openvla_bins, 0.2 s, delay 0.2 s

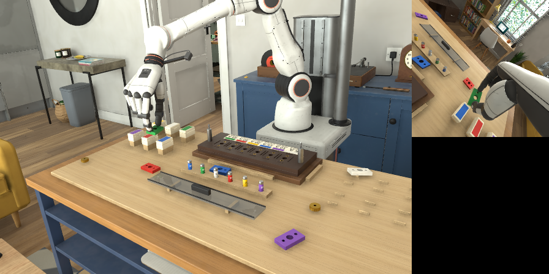R -174 -44 1180, 6 93 37, -38 36 -85, 20, tips 22 38 176, 23 94 177, 9 64 89, -14 61 80, -31 59 73. Base. Camera 1358, -7 -93 -37

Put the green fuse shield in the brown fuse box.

163 118 121 128 138 134 8 128 128 128 128 128 128 128 128 128 128 128 128 128 128 128 128 128 128
